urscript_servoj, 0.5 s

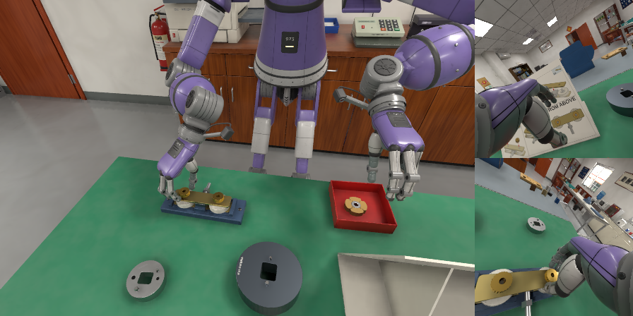R joints 46 27 -35 100 1 -90 67, 524 -212 63, 0 -1 -100, 82 -57 1, 31, tips 14 23 124, 23 69 125, 5 69 125, -10 42 58. L joints 90 59 -98 123 1 -71 103, 529 218 172, 42 2 -91, -88 -22 -41, 66, tips 15 -6 124, 24 -87 126, 6 -87 125, -10 -40 66. Torso joints 467. Base. Camera 912 40 534, -74 -20 -65, -22 97 -5
servoj([0.7980, 0.4717, -0.6177, 1.7411, 0.0102, -1.5774, 1.1780]) # right
rq_move(173) # right
set_thumb([0.014, 0.023, 0.124]) # right
set_index([0.023, 0.069, 0.125]) # right
set_middle([0.005, 0.069, 0.125]) # right
set_ring([-0.010, 0.042, 0.058]) # right
servoj([1.5786, 1.0381, -1.7132, 2.1384, 0.0215, -1.2472, 1.7980]) # left
rq_move(79) # left
set_thumb([0.015, -0.006, 0.124]) # left
set_index([0.024, -0.087, 0.126]) # left
set_middle([0.006, -0.087, 0.125]) # left
set_ring([-0.010, -0.040, 0.066]) # left
set_torso([0.467])
set_base([0.000, 0.000, 0.0000])

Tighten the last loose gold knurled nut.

servoj([0.8867, 0.8149, -0.7437, 1.6761, 0.8498, -0.9268, 0.1112]) # right
rq_move(163) # right
set_thumb([0.015, 0.022, 0.124]) # right
set_index([0.023, 0.070, 0.125]) # right
set_middle([0.006, 0.072, 0.125]) # right
set_ring([-0.010, 0.041, 0.065]) # right
servoj([1.5774, 1.0369, -1.7140, 2.1359, 0.0211, -1.2466, 1.7986]) # left
set_middle([0.006, -0.086, 0.125]) # left
set_ring([-0.010, -0.040, 0.065]) # left
